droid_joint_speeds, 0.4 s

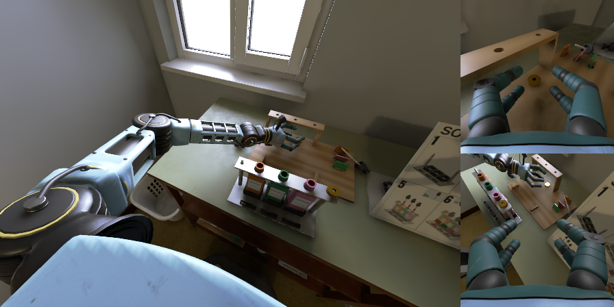R joints 7 52 37 125 -78 100 -111, 399 -305 251, 46 62 -64, 80 -59 0, 60, tips 19 -38 131, 19 38 131, -19 38 131, -19 -38 131. L joints 71 32 -95 78 -107 -1 -86, 656 -2 56, 63 -72 -29, -75 -66 1, 43, tips 19 30 131, 19 -29 131, -19 -30 131, -19 30 131. Torso joints 572. Base. Camera 122 33 508, 57 28 -77, 44 -90 0

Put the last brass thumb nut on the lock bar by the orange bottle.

[-0.01, -0.01, 0.00, 0.00, 0.00, 0.00, 0.00, 0.47, 0.000, 0.000, 0.000, 0.000, 0.000, 0.000, 0.000, 0.000, 0.000, 0.000, 0.000, 0.000, 0.07, -0.01, -0.11, -0.01, 0.30, -0.05, -0.23, 0.61, 0.000, 0.000, 0.000, 0.000, 0.000, 0.000, 0.000, 0.000, 0.000, 0.000, 0.000, 0.000, 0.002, 0.000, 0.000, 0.000]
